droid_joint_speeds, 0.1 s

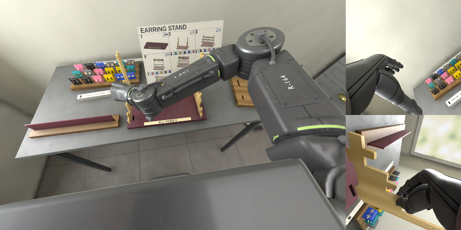R joints 92 13 -108 117 10 -58 27, 481 130 927, 86 4 -50, -2 100 4, 0, tips 12 32 103, 19 44 105, 5 44 105, -8 36 47, -17 32 45. L joints -20 81 64 126 78 -76 28, 427 399 1155, 42 0 -91, -91 0 -42, 81, tips 13 10 103, 18 -89 104, 3 -90 105, -11 -90 102, -24 -88 86. Torso joints 647. Base. Camera 120 -7 1301, 51 -7 -86, -14 -99 0

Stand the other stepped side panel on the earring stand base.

[-0.06, 0.04, -0.04, -0.06, -0.10, 0.16, -0.02, 1.00, 0.000, 0.000, 0.000, 0.000, 0.000, 0.000, 0.000, 0.000, 0.000, 0.000, 0.000, 0.000, 0.000, 0.000, 0.000, 0.00, 0.00, 0.00, 0.00, 0.00, 0.00, 0.00, 0.00, 0.000, 0.000, 0.000, 0.000, 0.000, 0.000, 0.000, 0.000, 0.000, 0.000, 0.000, 0.000, 0.000, 0.000, 0.000, 0.000, 0.000, 0.000, 0.00]
